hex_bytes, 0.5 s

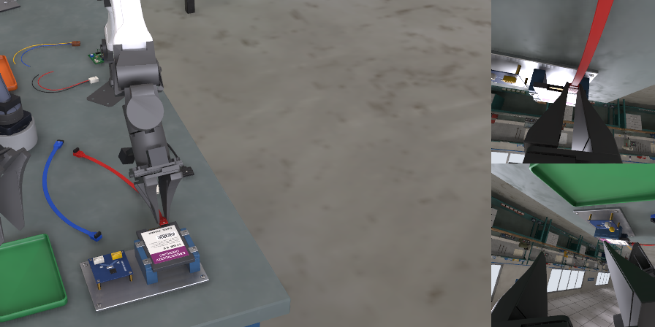R -364 826 951, 73 58 -35, 12 40 91, 75. L -141 893 1067, 23 80 -56, 93 -1 38, 13. Camera 939, 0 59 81, 100 0 0

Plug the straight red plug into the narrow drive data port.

8008008008008008000008008008007FE80C80180A
